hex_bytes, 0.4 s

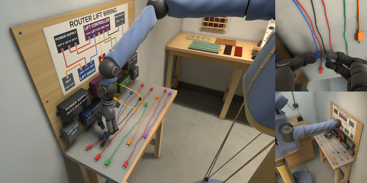R -179 719 642, -15 98 -13, 68 1 -74, 24, tips 0 -24 159, 15 22 160, -15 23 160. Base. Camera 768, 0 58 81, 100 0 0

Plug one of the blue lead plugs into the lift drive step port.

7E77DF8B78017F4846D7D800800800800800800800800800800800800
